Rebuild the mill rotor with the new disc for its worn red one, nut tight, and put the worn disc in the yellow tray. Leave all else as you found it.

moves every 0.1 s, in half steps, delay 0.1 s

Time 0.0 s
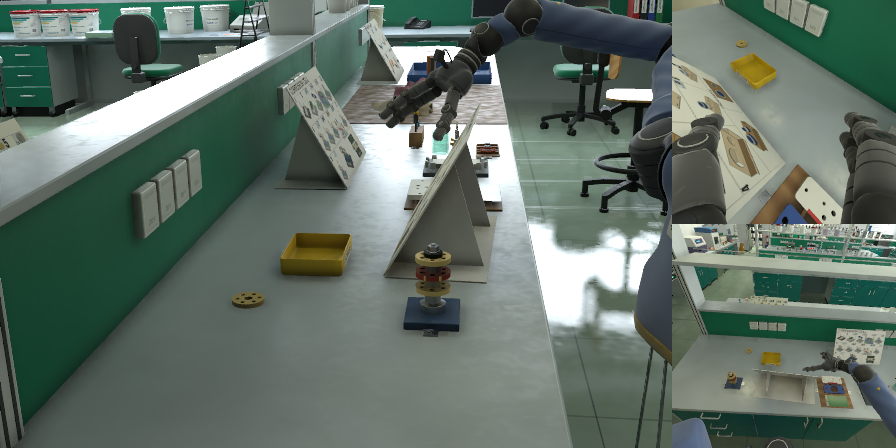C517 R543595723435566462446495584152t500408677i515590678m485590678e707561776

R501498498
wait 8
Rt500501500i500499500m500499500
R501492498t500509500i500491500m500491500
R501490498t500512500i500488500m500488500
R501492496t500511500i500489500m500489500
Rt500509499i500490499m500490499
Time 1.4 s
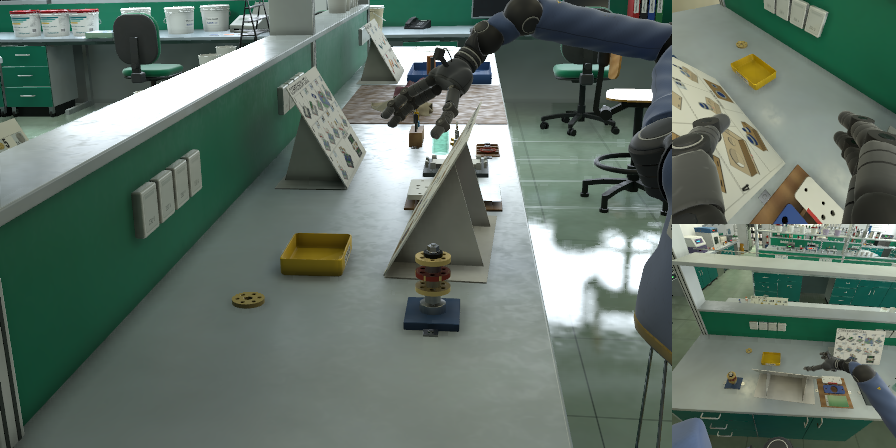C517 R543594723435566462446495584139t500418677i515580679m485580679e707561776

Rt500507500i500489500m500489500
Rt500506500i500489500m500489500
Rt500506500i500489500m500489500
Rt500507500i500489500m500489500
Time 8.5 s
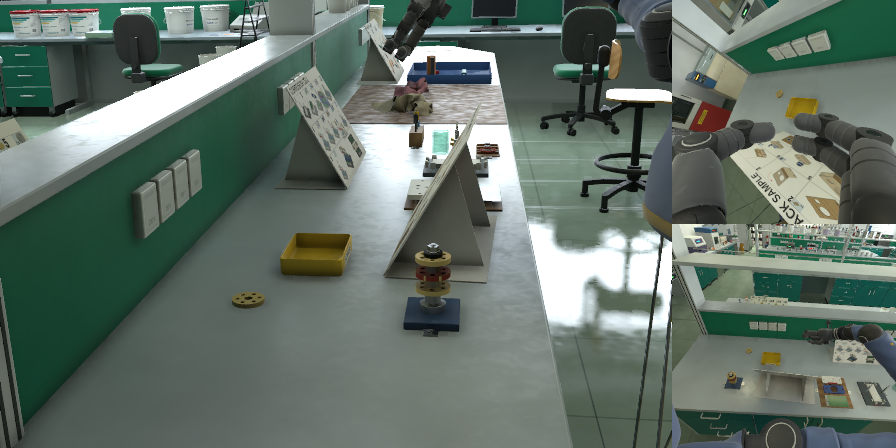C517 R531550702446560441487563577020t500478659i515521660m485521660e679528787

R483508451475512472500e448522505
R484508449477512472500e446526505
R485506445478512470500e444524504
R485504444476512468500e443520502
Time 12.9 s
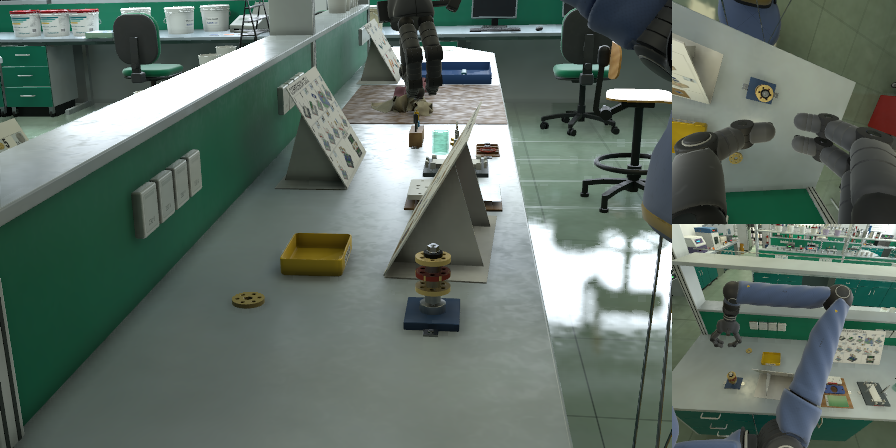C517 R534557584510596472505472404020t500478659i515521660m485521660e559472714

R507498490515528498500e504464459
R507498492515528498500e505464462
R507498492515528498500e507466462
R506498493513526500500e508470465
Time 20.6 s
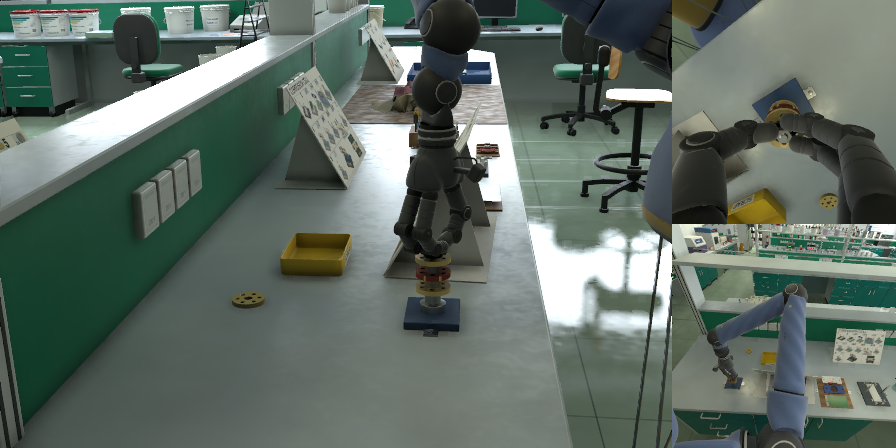C517 R540620580500600500431500428005t500482658i515503655m485517660e538480675

Rt500518489i500495498m500482491
Rt500518489i500497500
R501500496500498500500
R501502496500488500500
R501502496500478500500
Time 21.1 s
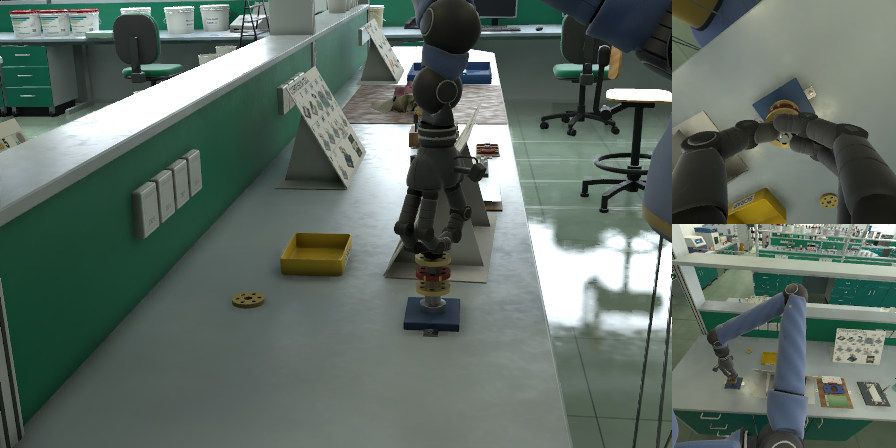C517 R540620580500600500431500427002t500483659i515498654m485518661e538480675

R501502496500468500500t500519488i500497499m500480490
R502502499500458500500
R502502499500448500500e502494499
R502502499500440500500
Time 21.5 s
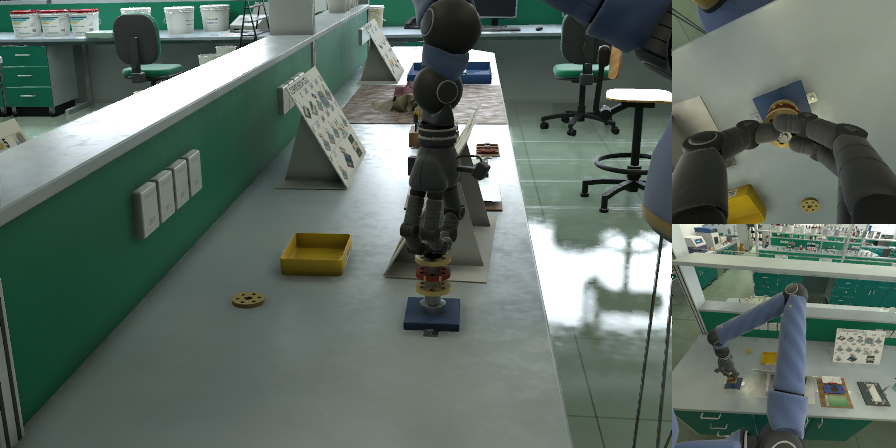C517 R540620580500600500445500416001t500484659i515498654m485517660e538480675

R502502501500426500500e505490497
R502502501500418500500
R501500498502444501500
hold
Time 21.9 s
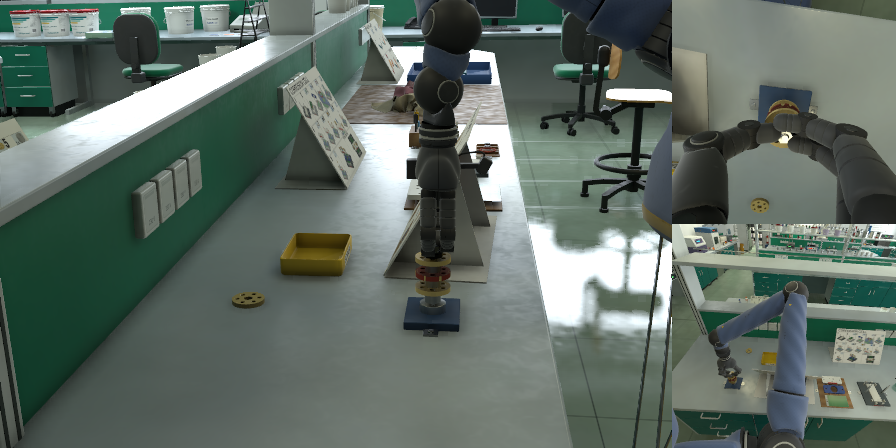C517 R540620581500600499498499400000t500485658i515498654m485515660e540477675

hold
hold
R502500494500498500500
hold
R501500496501478498500e503494497
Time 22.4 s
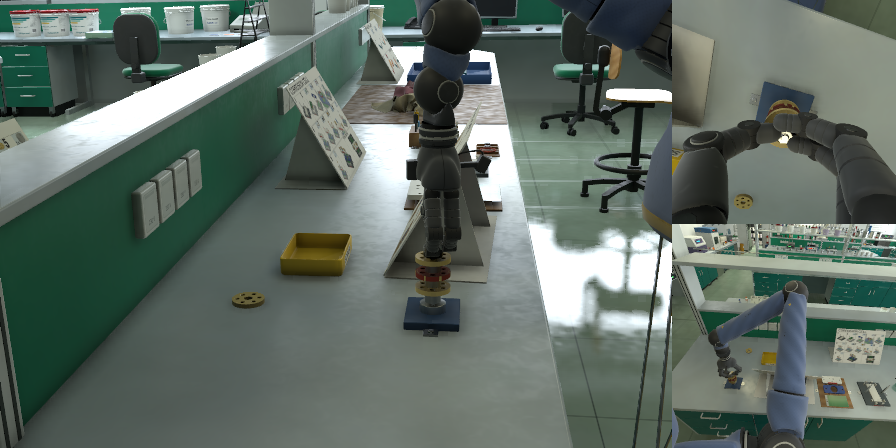C517 R540620581500600499507499400000t500486658i515498654m485515660e540477675

R501500498500440500500
R500500500502412501500
R500500500502402501500e505488489
R499500498500402500500
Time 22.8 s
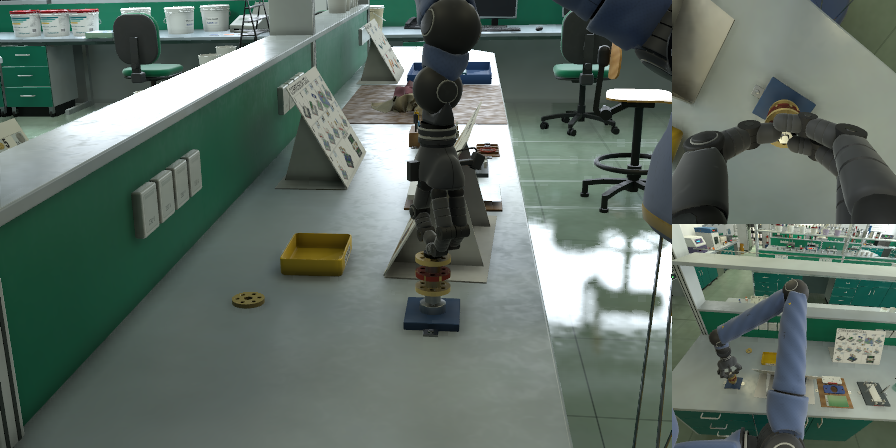C517 R540620582500600499543500410000t500486658i515498654m485515660e541475674

R499500498500402500500e509484492
R499500498500402500500
R499500498501402502500e508482486
R499500496501402502500
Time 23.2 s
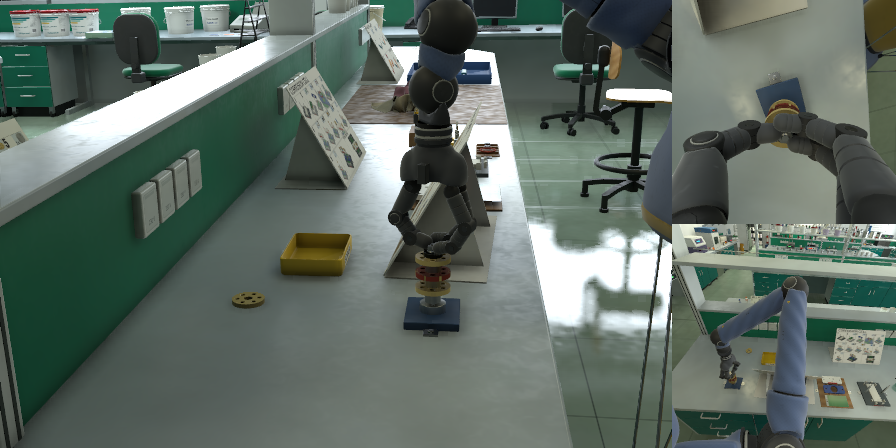C517 R539620582501600499592499460000t500486658i515498654m485515660e543471673

R499500496499402502500e506484485
R499500496499402502500
R499500496499402502500e508484481
R500498494501404502500
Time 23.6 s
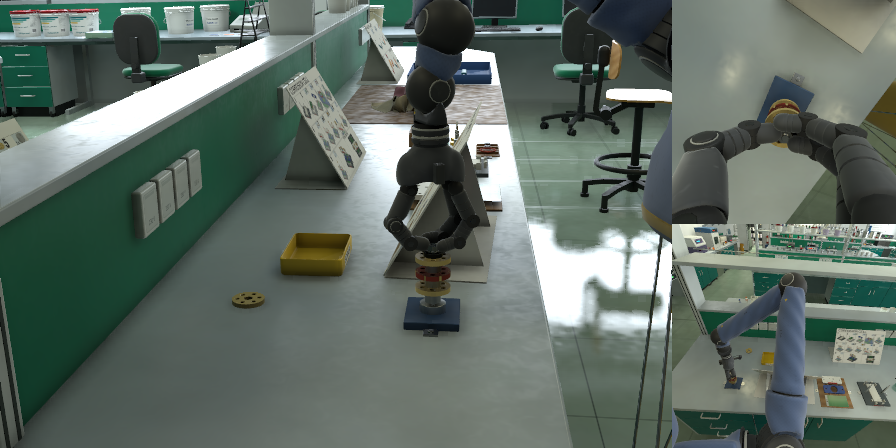C517 R538620582500600499595500531000t500486658i515498654m485515660e545467670

R500498494501404502500
R500500494499404502500e509486484
R502500494499404502500
R502498494499404502500e510484480
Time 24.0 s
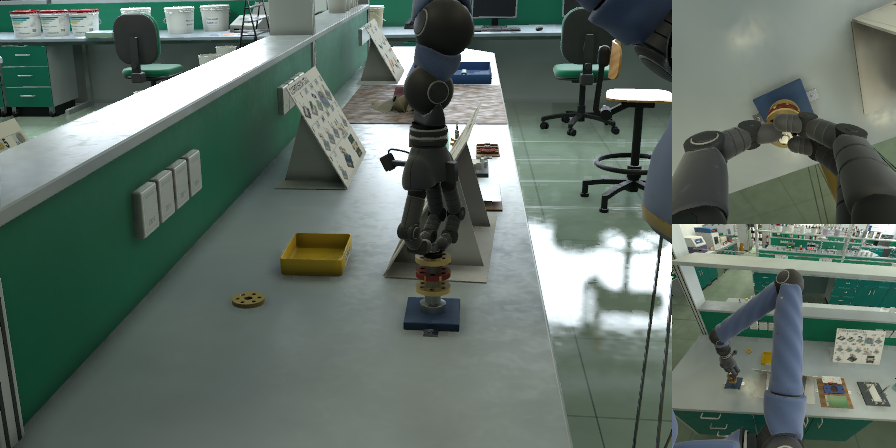C517 R537620581501600500552500586000t500486658i515498655m485515660e547463666

R502500494499402502500
R504500495498400501500e510484482
R504500495498400501500
R504500495498402501500e512484481
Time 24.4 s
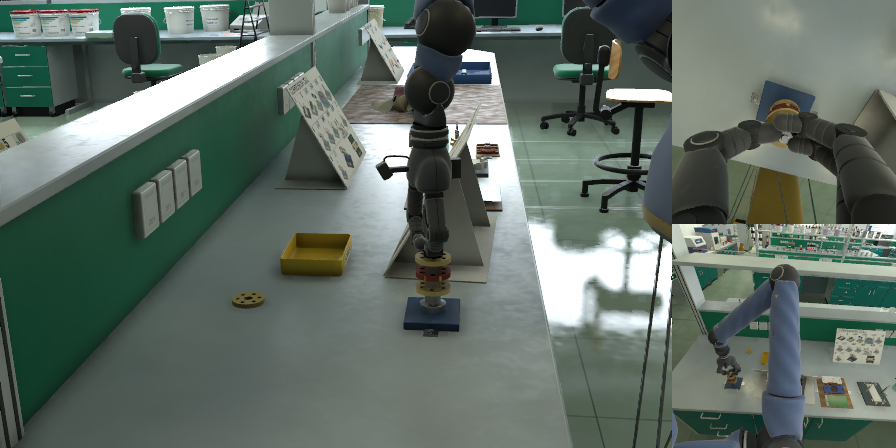C517 R537620580500600500481500598000t500486658i515498655m485515660e550458661

R504500495499400502500
R506500495499400502500
R506500495498400499500e511486484
R505500497498400499500
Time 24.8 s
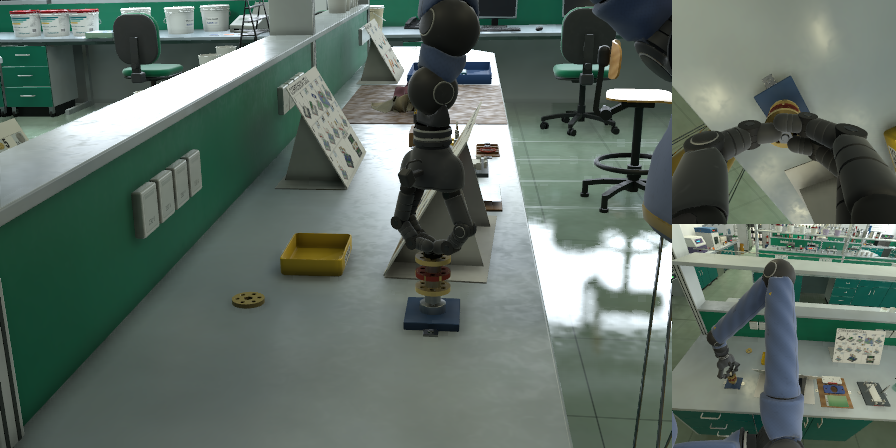C517 R538620579500600501419499559000t500486658i515498655m485515660e553454655

R505500497498400499500e511486483
R503498497498422499500t500509495i500498499m500491496
R501498496498464499500t500501500i500499500m500499500e493508508
R501496496500492500500t500498500i500502500m500501500e486516519
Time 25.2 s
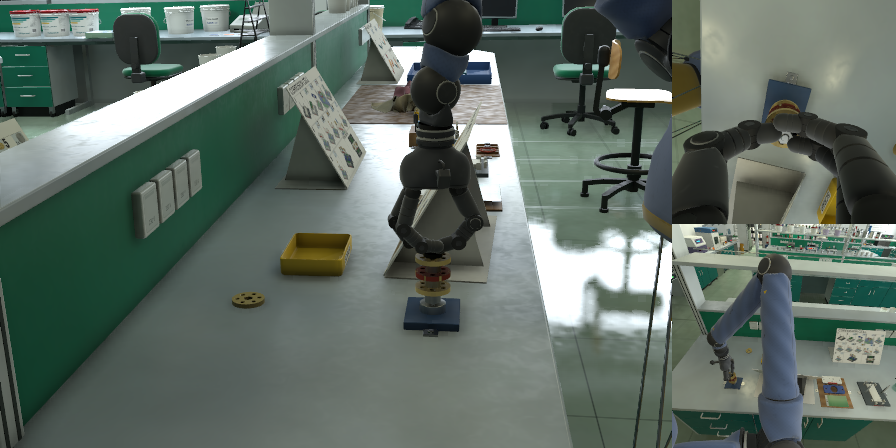C517 R539620579500600500400500494000t500486658i515498655m485515660e556450651

Rt500497500i500503500m500502500e490512512
R501498496500500500500t500497499i500505500m500504499
Rt500493499i500514502m500508499
R502498499t500491500i500519504m500509500
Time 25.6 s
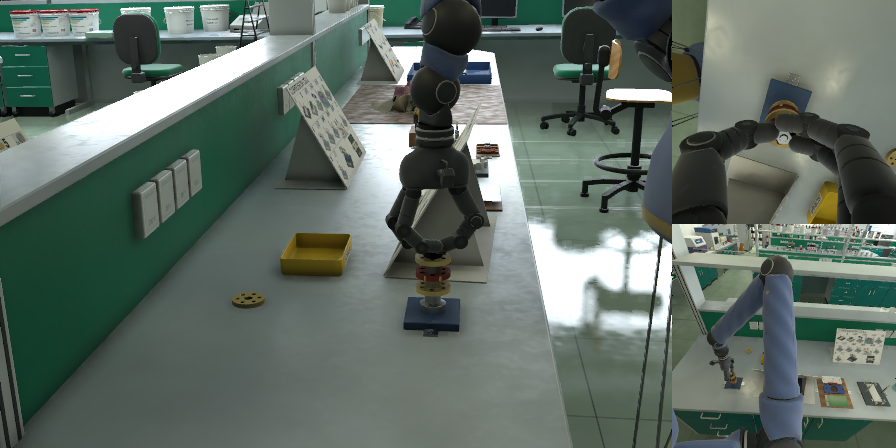C517 R539620579500600500400500490004t500482658i515500655m485518660e555451653

Rt500494500i500518504m500505500
Rt500499501m500499501
Ri500506502
hold
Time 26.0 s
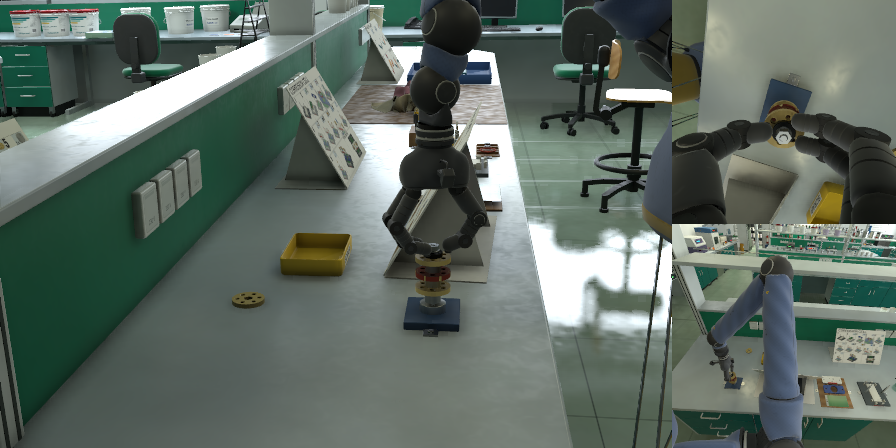C517 R539620579500600500400500490024t500475658i515519659m485524660e555452653

hold
hold
hold
R501498498500540500500t500502499i500499500m500499499
R498498499500578500500t500504499i500498500m500497499e466542544
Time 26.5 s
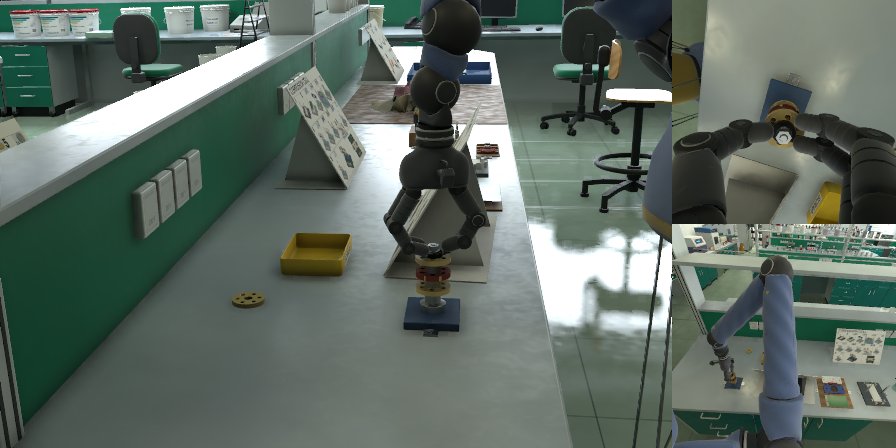C517 R539620579500600500400500494023t500476659i515521660m485522660e555452653

R496498501500594500500t500505498i500497499m500496499
R497498503501598498500t500504498i500497499m500496499
R500496500501598498500t500499501i500500501m500500501
R501496498502598501500i500501501
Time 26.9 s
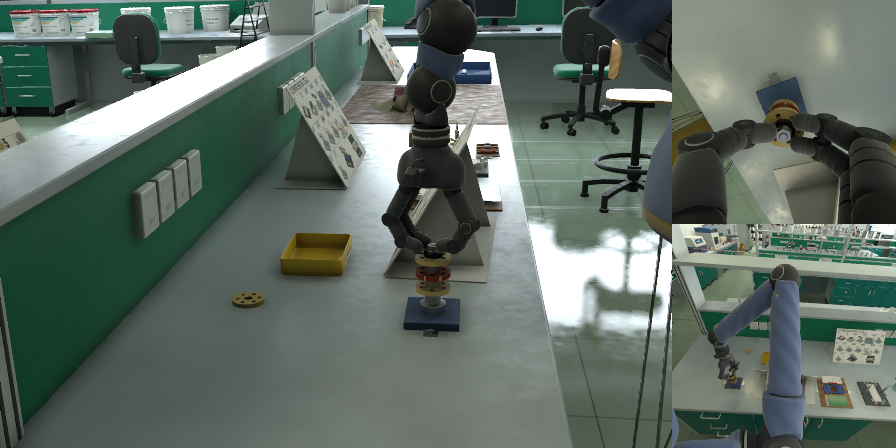C517 R538620580501600499420501560015t500481657i515519659m485518659e549459661

R500498500502598501500e484524518
R501498502502598501500m500501500
R501498502500600500500e487522521
R503498503500598500500
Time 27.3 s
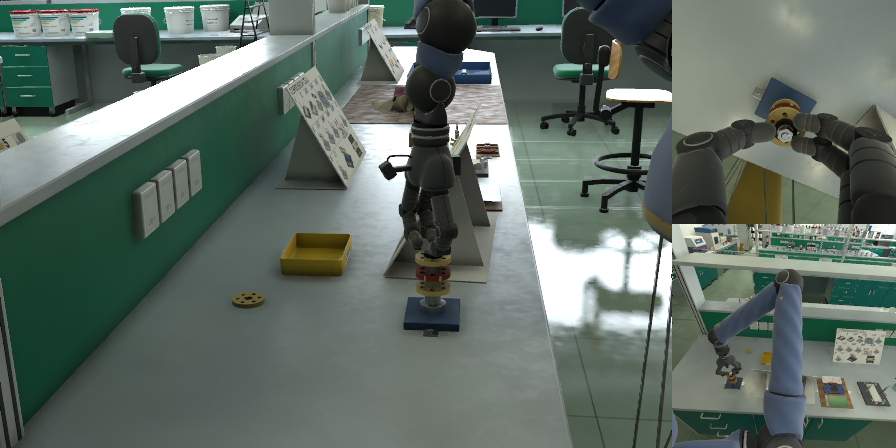C517 R537619580500600500482500598018t500479659i515520660m485520660e546464666

R504498501500598500500
R504498501502598499500e489522516
R502496499502598499500
R504496499502598501500e490520514
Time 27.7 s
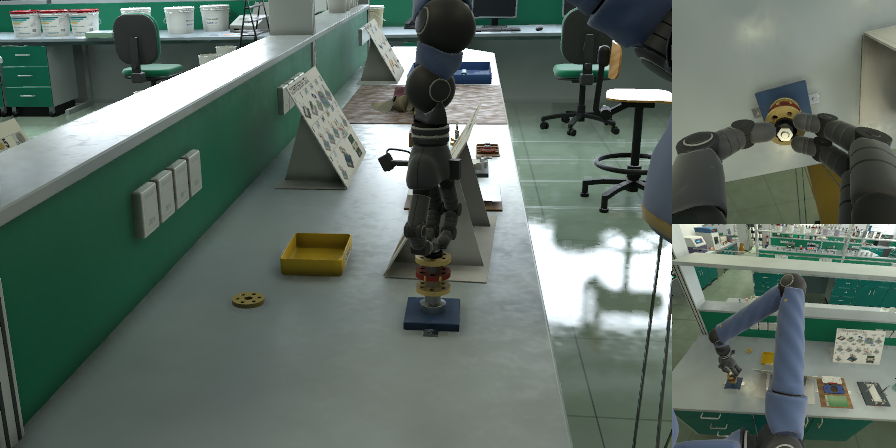C517 R538619581500600500553500585018t500479659i515520660m485520660e544468670

R504498501500598500500
R504498501500596500500e489520516
R502498499500594500500
R505498497500594500500e491520510
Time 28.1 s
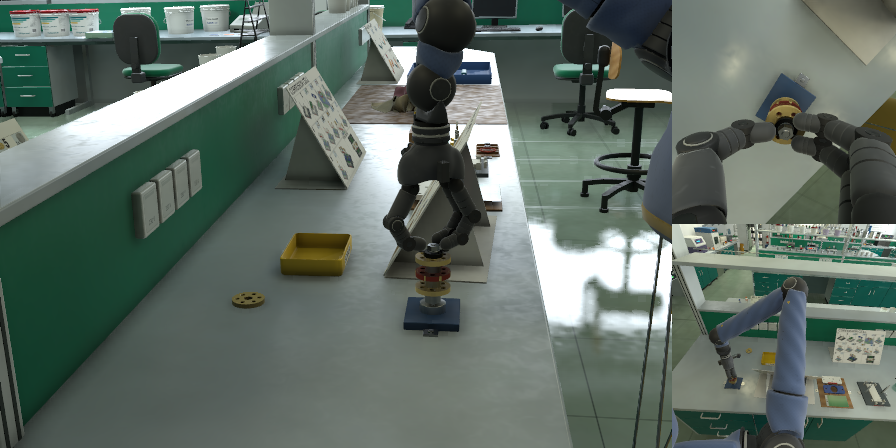C517 R538619581500600499596500528019t500479659i515520660m485520660e542472673

R505498497502594499500
R502496499502594499500e491520510
R502498499500594500500
R502498499500594500500e492520514
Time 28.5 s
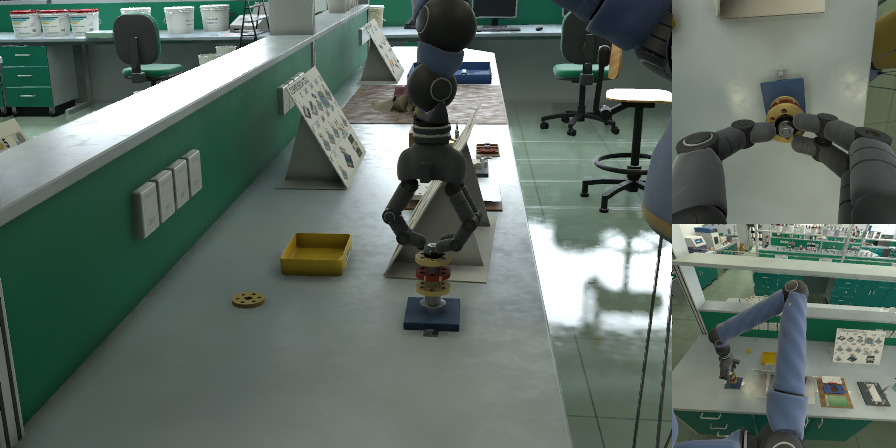C517 R538619581500600500591500459019t500479659i515520660m485520660e540476675

R504498499500594500500
R503496497500594500500e493518510
R503498497501594498500
R502498499501584498500t500506500i500495500m500495500
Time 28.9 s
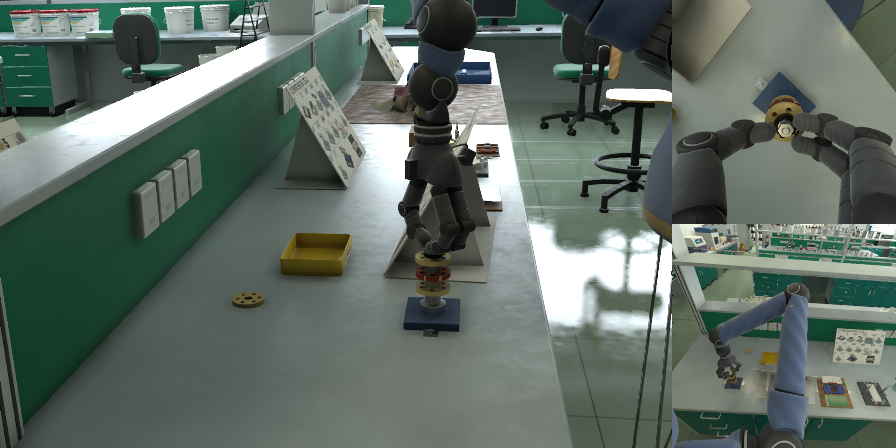C517 R538619581500600499543499410019t500479659i515520660m485520660e539480677

R502500501502550501500e494512505
R502498499500518500500i500495500m500495500
R503498497500502500500t500504500i500495500m500495500
Rt500498500i500495500m500495500
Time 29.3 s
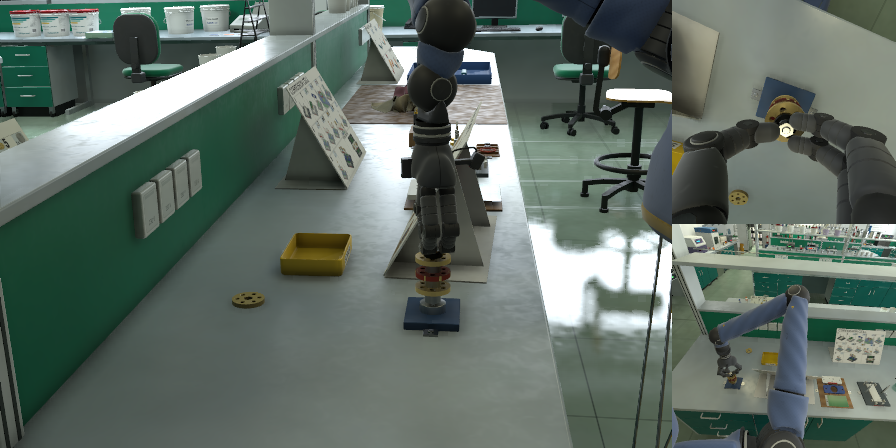C517 R538619581500600499512499401009t500484659i515515660m485515660e538482678

Ri500495500m500495500
R503498497500490500500t500498499i500494500m500495500
R502500499500456500500m500495500
R500500500500422500500t500502499i500499499m500500499e506488495
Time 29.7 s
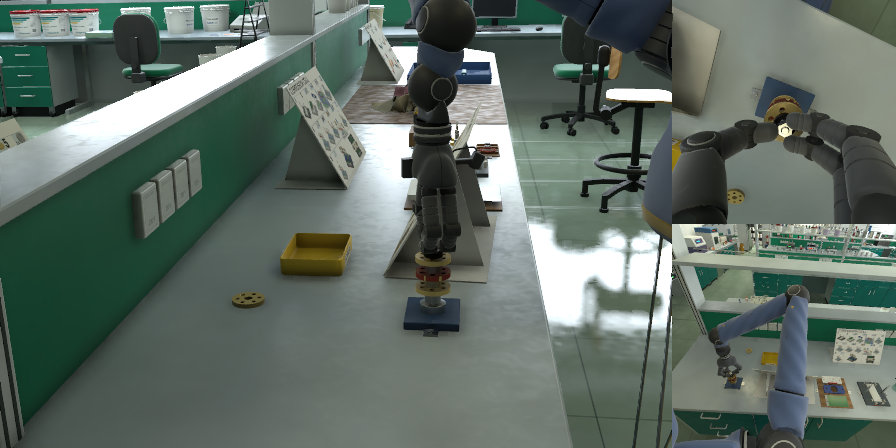C517 R539619581500600500515500401006t500482659i515512661m485510660e538482678

R500498500499406502500t500504498i500498498m500500499
R500498500499404502500t500506497i500497497m500499498e507484492
R501500498500404500500t500505498i500495497
R499498496499404502500i500494497m500497499e507484490
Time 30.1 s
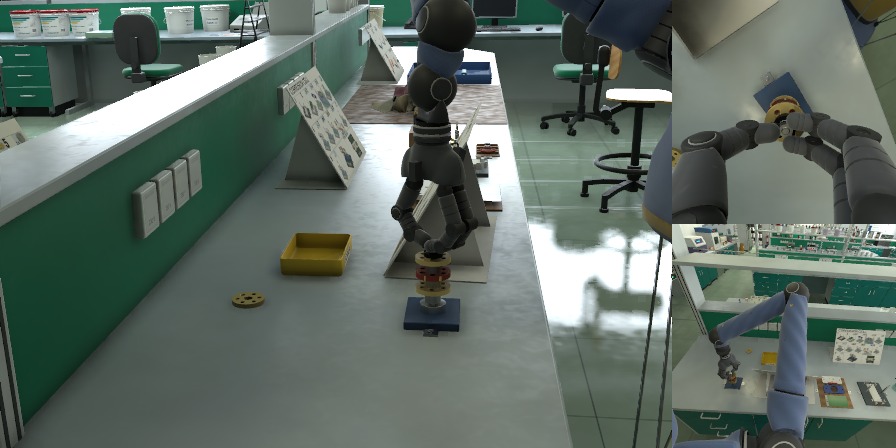C517 R538619581500600500577499436004t500484657i515512661m485509659e539478676

R501498496499404502500
R501498496499404502500e507484490
R501500496500404500500
R501500496500404500500e507484490
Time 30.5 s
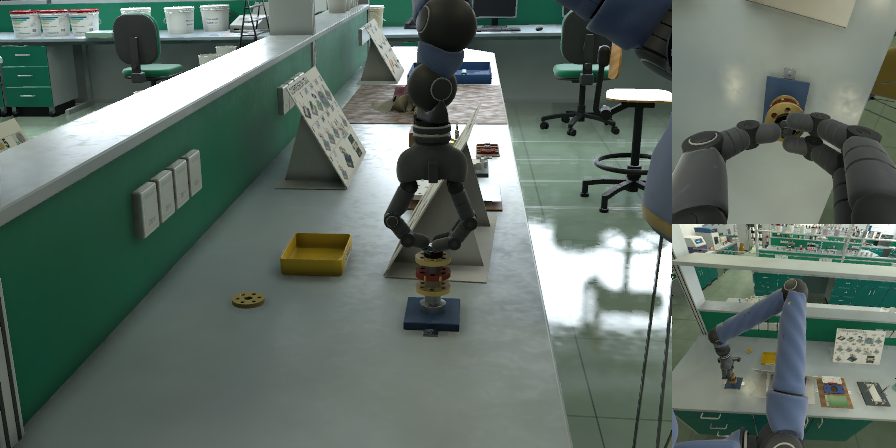C517 R538619581500600500600500503003t500485658i515512661m485509659e541474674

R501498496499404502500
R501500496499404502500e507486490
R501500496499404502500
R501498496499404502500e509484490
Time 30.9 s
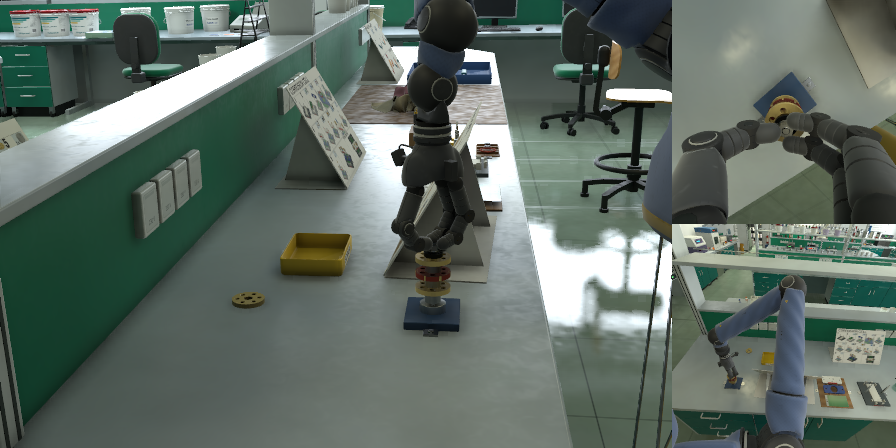C517 R538619580500600500573500568003t500485658i515512661m485509659e543470671

R503500497500404500500
R503500497500404500500e510482488
R503500497500404500500
R503500497499404502500e507484490
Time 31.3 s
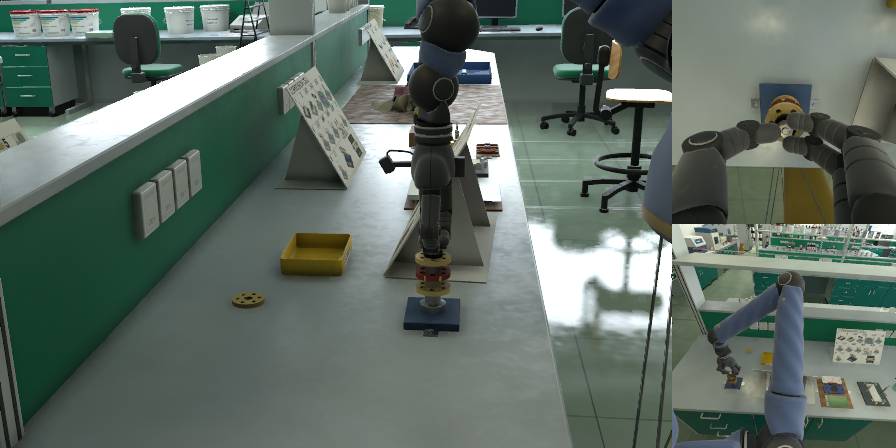C517 R539619580500600500510500600003t500485658i515512661m485509659e545466668

R502500499498404499500e509484490
R502500499498404499500
R502500499499404502500
R502500499499406502500e510484486
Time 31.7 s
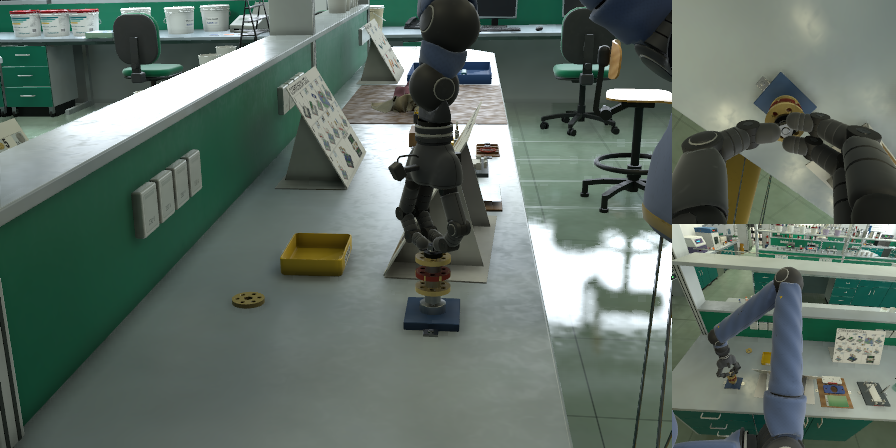C517 R539619580500600500441500581003t500485658i515512660m485509659e548462665

R502500499500406500500
R502500499500404500500e510484486
R502500499500404500500
R502500499500404500500t500503500
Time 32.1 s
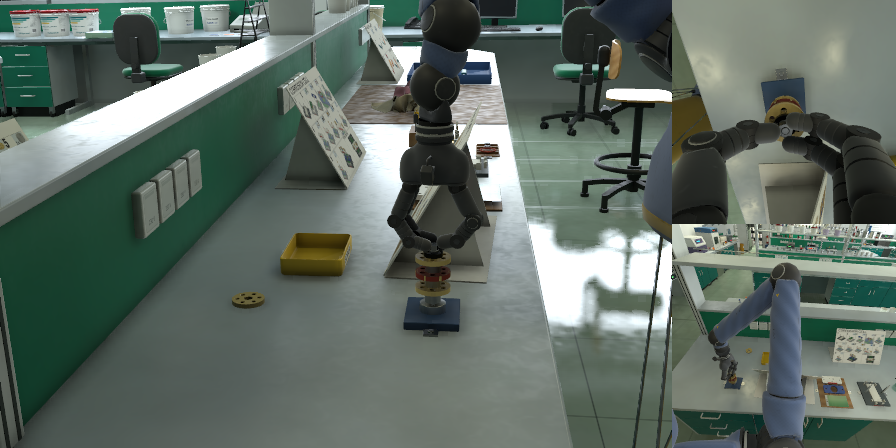C517 R539619581500600500403500523003t500484658i515512660m485509659e551457662

R502498499500432500500t500501500i500497499m500499500e507490490
R503498497500472500500t500499500i500501500m500501500
R503498497500494500500t500498500i500502500m500502500
Rt500497500i500504500m500504500
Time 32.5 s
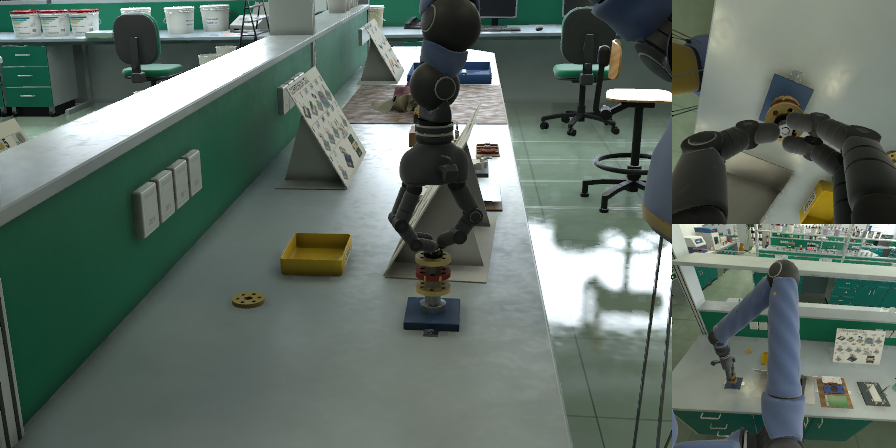C517 R539618581500600500401500483004t500483658i515512661m485509659e553455659

Rt500496500i500505500m500505500
Rt500494500i500507500m500510501
Rt500497501m500511501
hold
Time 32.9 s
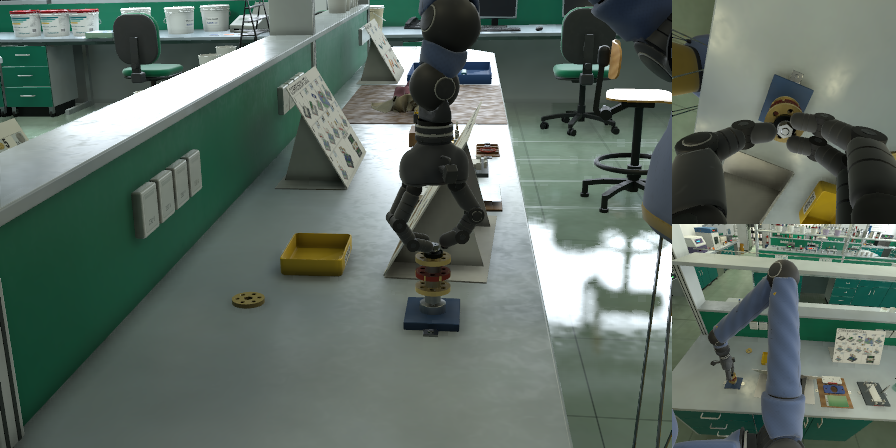C517 R539619581500600500401500483016t500478658i515518661m485516660e552455659

Rm500503500
R504498501t500501500m500499500
hold
hold
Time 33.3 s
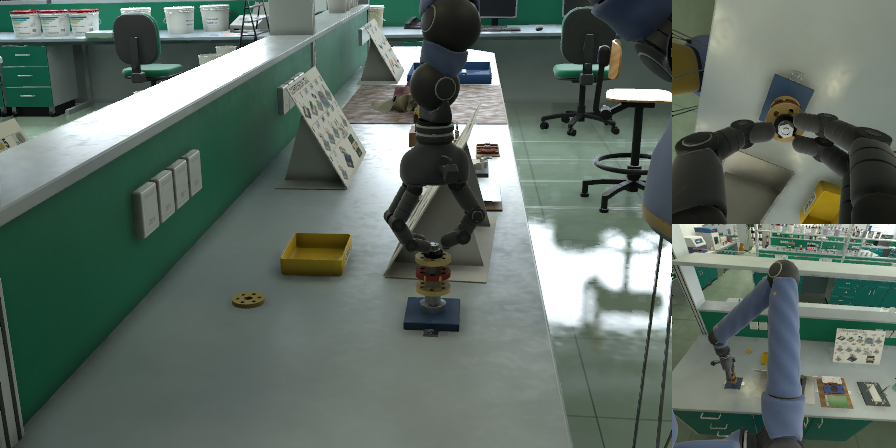C517 R539619581500600500401500483020t500478659i515520661m485521660e552455659

hold
R503498497500540500500e463554547
R501496496500580500500e443586571
R498500499500596500500
R501500498502596501500
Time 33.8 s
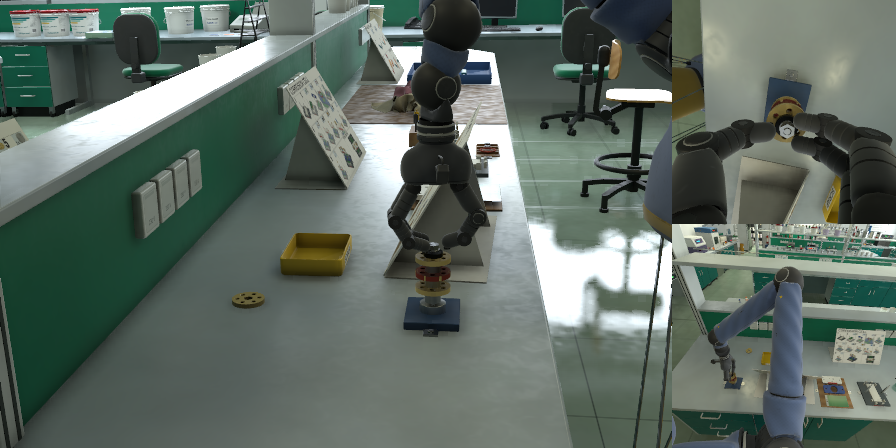C517 R539618581500600499401500512019t500479659i515520661m485520660e547464668

R504498493502596501500
R502496492500596500500e490522514
R501498496500596500500e492520514
R500498500500596500500
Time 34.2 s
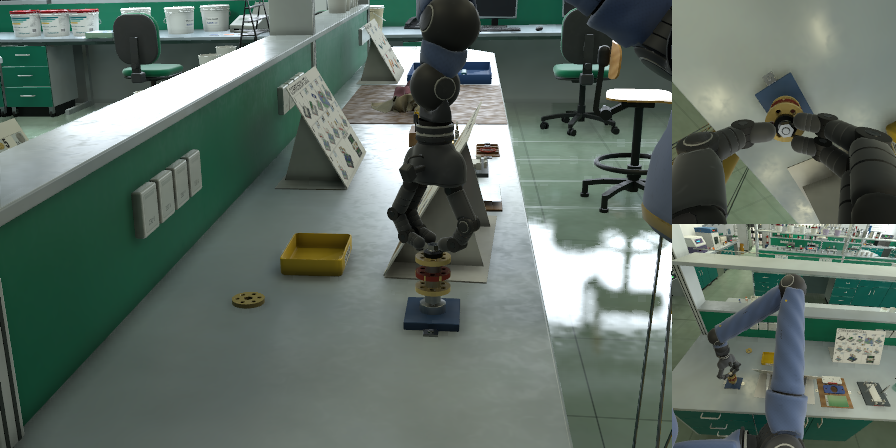C517 R539619580500600500434500575019t500479659i515520661m485520660e543469671

R500498500501596498500
R500498500501596498500e490520514
R501498498502596501500
R501498496502596501500
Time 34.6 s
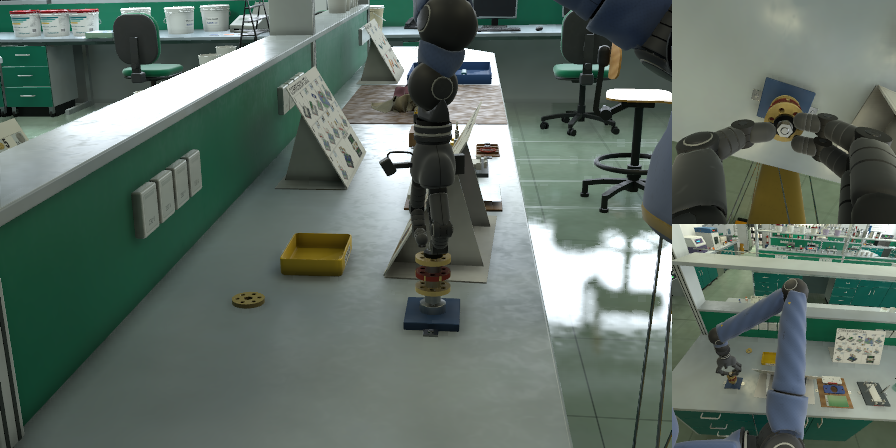C517 R539619581501600499500501600019t500479659i515520661m485520660e541474674

R501498498500596500500e490522512
R500498500500596500500
R502498501500596500500
R502498501502596499500e491522510
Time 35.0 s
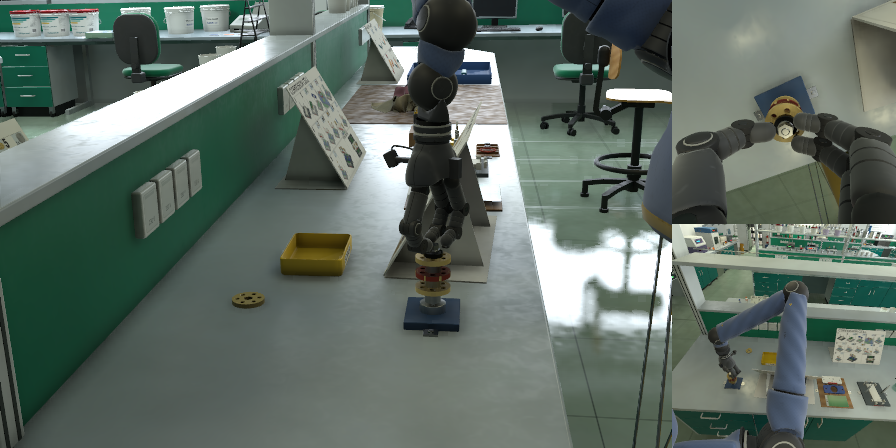C517 R538618580500600499559501581019t500479659i515520661m485520660e540477676

R502498501502596499500
R502498499500596500500e495516511
R502498499500596500500
R502496501500596500500
